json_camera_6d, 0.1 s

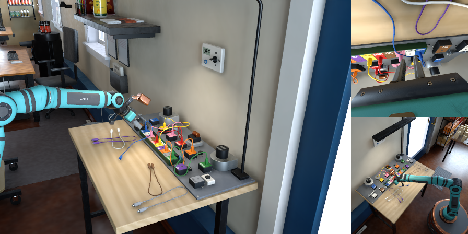R -205 47 1719, 48 59 65, -62 -30 73, 21. Camera 802, 2 -93 -38
{"arm": {"position": [-0.205, 0.047, 1.719], "rotation": [-0.626, 0.748, -0.220, -0.617, -0.304, 0.726], "gripper": 0.021}}

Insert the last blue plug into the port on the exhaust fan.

{"arm": {"position": [-0.209, 0.054, 1.694], "rotation": [-0.619, 0.641, -0.454, -0.734, -0.266, 0.625], "gripper": 0.021}}
